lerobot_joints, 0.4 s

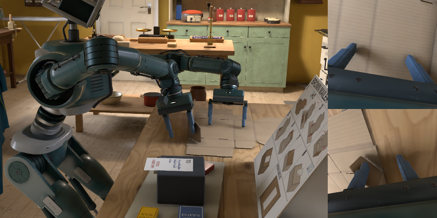R joints 120 39 -118 116 -86 68 -18, 444 -145 37, 25 1 -97, -97 -4 -25, 61. L joints 85 23 -82 65 107 -74 -52, 579 47 18, 0 -50 -87, -100 1 0, 109. Torso joints 248. Base. Camera 645 -1493 500, -18 94 -27, 98 19 1
{"right_j1.pos": 120.0, "right_j2.pos": 38.8, "right_j3.pos": -118.3, "right_j4.pos": 116.4, "right_j5.pos": -86.5, "right_j6.pos": 67.9, "right_j7.pos": -18.5, "right_grip.pos": 56, "left_j1.pos": 85.3, "left_j2.pos": 23.3, "left_j3.pos": -82.3, "left_j4.pos": 64.8, "left_j5.pos": 107.0, "left_j6.pos": -74.2, "left_j7.pos": -52.3, "left_grip.pos": 99, "t1.pos": 247.5, "forward.pos": 0.0, "left.pos": 0.0, "turn_left.pos": 0.0}

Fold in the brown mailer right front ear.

{"right_j1.pos": 118.4, "right_j2.pos": 28.4, "right_j3.pos": -116.2, "right_j4.pos": 108.7, "right_j5.pos": -83.9, "right_j6.pos": 67.3, "right_j7.pos": -16.0, "right_grip.pos": 59, "left_j1.pos": 84.4, "left_j2.pos": 23.1, "left_j3.pos": -83.0, "left_j4.pos": 65.0, "left_j5.pos": 106.2, "left_j6.pos": -73.6, "left_j7.pos": -52.7, "left_grip.pos": 100, "t1.pos": 246.8, "forward.pos": 0.2, "left.pos": 0.1, "turn_left.pos": 0.0}
